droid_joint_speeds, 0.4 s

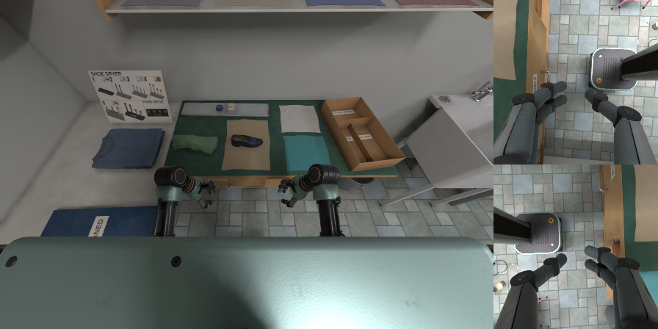R joints -13 0 118 21 -102 4, 350 -160 134, 5 35 -94, 100 0 6, 26, tips 0 -22 146, 12 21 147, -12 21 146. L joints -14 -1 119 19 -101 4, 346 152 133, 6 -34 -94, -100 -1 -6, 26, tips 0 22 146, 12 -21 147, -12 -21 147. Torso joints 889. Base. Head 0 60. Camera 113 -5 813, 50 0 -87, 0 -100 0

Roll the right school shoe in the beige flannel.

[-0.02, 0.03, 0.02, 0.04, 0.01, 0.01, 0.80, 0.000, 0.000, 0.000, 0.000, 0.000, 0.000, 0.000, 0.000, 0.000, -0.02, -0.03, 0.03, -0.04, -0.01, -0.02, 0.79, 0.000, 0.000, 0.000, 0.000, 0.000, 0.000, 0.000, 0.000, 0.000, 0.000, 0.001, 0.001, 0.000, 0.00, 0.00]
